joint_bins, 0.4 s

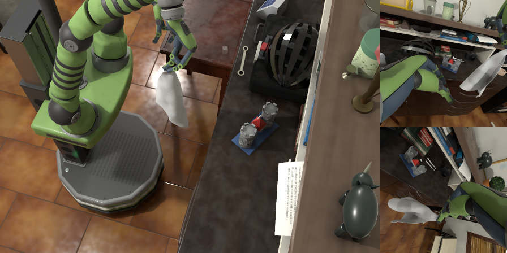R joints 109 -32 113 45 -26 106 0, 484 -209 1556, -31 -44 -84, 94 -28 -19, 0, tips 16 32 146, 15 46 146, 7 37 70. L joints -32 -14 17 114 -34 43 85, 397 -16 1435, 17 -65 -74, -98 -21 -4, 20, tips 17 -15 147, 15 -65 144, 7 -35 80. Torso joints 528. Camera 739 -908 2548, -13 47 -88, 96 28 1

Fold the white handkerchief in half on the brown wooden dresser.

128 128 128 128 128 128 128 0 128 128 128 128 128 128 128 128 128 128 128 128 128 128 128 129 39 128 128 128 128 128 128 128 128 128 128
